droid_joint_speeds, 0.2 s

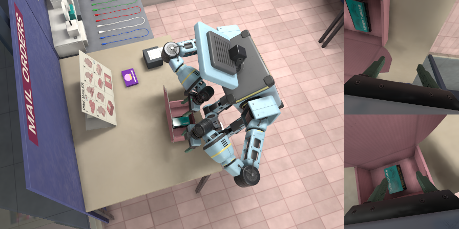R joints 127 2 -102 125 65 -99 136, 382 14 116, 55 -10 -83, -22 -98 -2, 76. L joints 118 63 -73 132 -99 92 -120, 455 254 210, 37 -5 -93, 13 99 0, 86. Torso joints 377. Base. Camera 712 719 1682, -14 -40 -91, -96 29 3

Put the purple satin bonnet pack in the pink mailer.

[0.07, 0.76, 0.04, 0.63, 0.23, -0.09, 0.54, 0.28, 0.06, 0.02, 0.04, 0.00, 0.06, 0.03, -0.02, 0.21, -0.021, 0.000, 0.000, 0.00]
